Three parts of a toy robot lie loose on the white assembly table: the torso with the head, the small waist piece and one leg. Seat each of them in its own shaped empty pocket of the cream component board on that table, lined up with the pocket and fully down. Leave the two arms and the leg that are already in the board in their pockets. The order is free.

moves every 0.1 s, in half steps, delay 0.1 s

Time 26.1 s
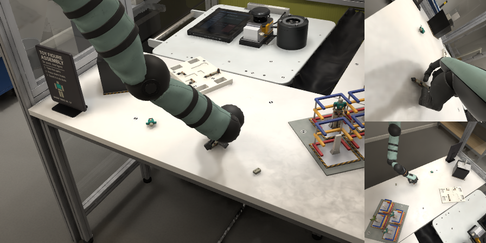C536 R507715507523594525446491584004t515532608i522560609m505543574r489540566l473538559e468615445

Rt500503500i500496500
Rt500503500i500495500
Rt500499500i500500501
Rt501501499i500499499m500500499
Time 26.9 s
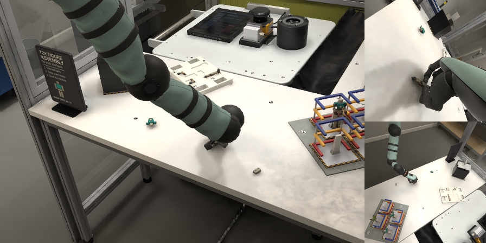C536 R507714507523594525446491584000t516535607i522555609m505543571r489540563l473538557e467616445

R500474500m500500497l500500498
R499466501m500500497r500500497l500500498
R498464510m500500497r500501497l500500498
R497468521500502500500
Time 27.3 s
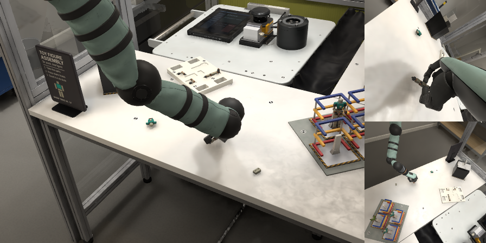C536 R507707508523594525446491584000t516535608i522555609m505544567r488541559l473538554e461618443

R499476544500506500500m500500497r500501497l500501498
R497484565501508501500
R495476585501510501500
R496464598501512499500m500501498r500501499l500501499
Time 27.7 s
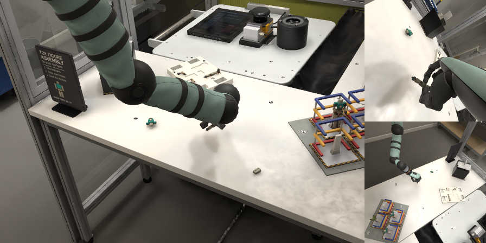C536 R506702522524594523451491587000t516535608i522555609m505544564r488542556l473539552e459618448

R495460602501512499500
R495460602500512500500
R496460603501514499500
R495464602501514499500
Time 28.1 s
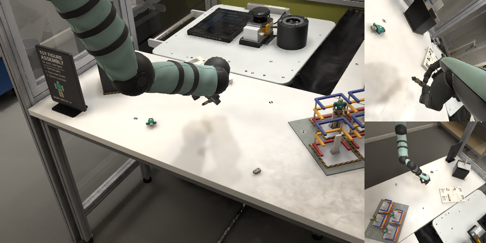C536 R505693545527594521460491591000t516535608i522555609m505545563r488543556l472539552e458617456

R493466600500512500500
R496468600501512499500
R497474589501510499500
R495480572500508500500
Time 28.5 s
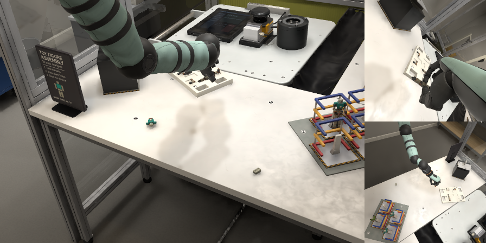C536 R504687566529594518468491594000t516535608i522555609m505545563r488543556l472539552e460613469

R499484552500508500500
R498490534
R498496515501502499500
R500498506
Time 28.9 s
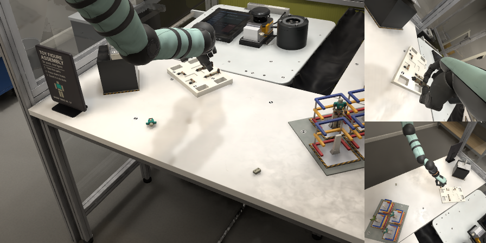C536 R504684575530594517472491596000t516535608i522555609m505545563r488543556l472539552e461610475

hold
hold
B500501500
B505505500
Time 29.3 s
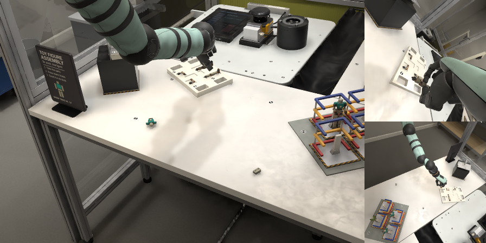C536 R503684575530594517472491596000t516535608i522555609m505545563r488543556l472539552e461610475

B515512500
R501498504 B527521500
B536529501
B542534501
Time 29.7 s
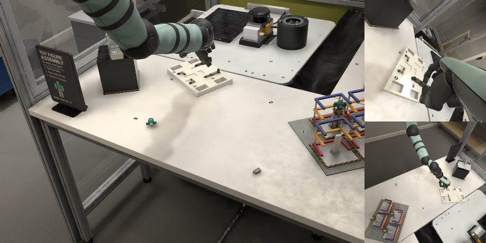C536 R502684588530594518472491596000t516535608i522555609m505545563r488543556l472539552e460610488

B545537500
B546537500
B544535501
B539531501
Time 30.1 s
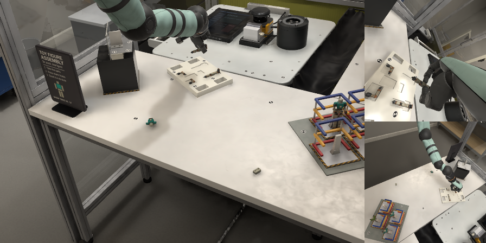C536 R499684614530594518472491596000t516535608i522555609m505545563r488543556l472539552e457610514

B531526500
B522518500
B512509500
hold
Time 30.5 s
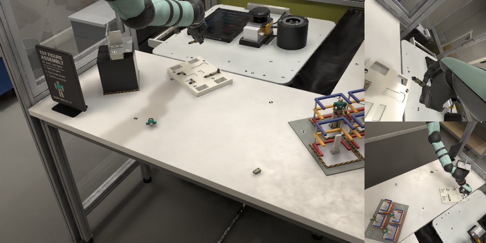C536 R498684628530594518472491596000t516535608i522555609m505545563r488543556l472539552e456610528

hold
hold
hold
hold
hold
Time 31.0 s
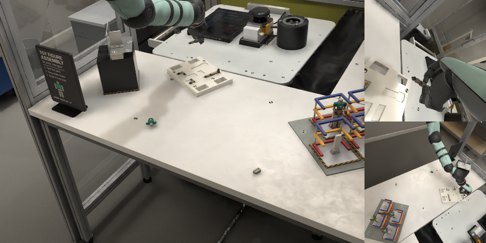C536 R498684627530594518472491596000t516535608i522555609m505545563r488543556l472539552e456610527

R500510500e500510500
R500526500e500524500
R500540500e500536500
R500548500e503540503
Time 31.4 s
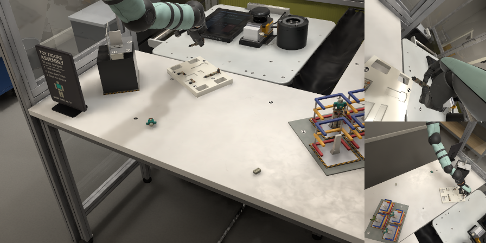C536 R498690627530594518472491596000t516535608i522555609m505545563r488543556l472539552e456614528

R500548500e501540501
R500544500e501540501
R500540500e500540500
R500538500e500540500
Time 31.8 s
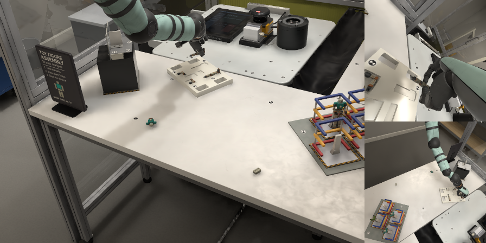C536 R498700627530594518472491596000t516535608i522555609m505545563r488543556l472539552e456623528

R500532500e497542497
R500518500e496534496
hold
hold
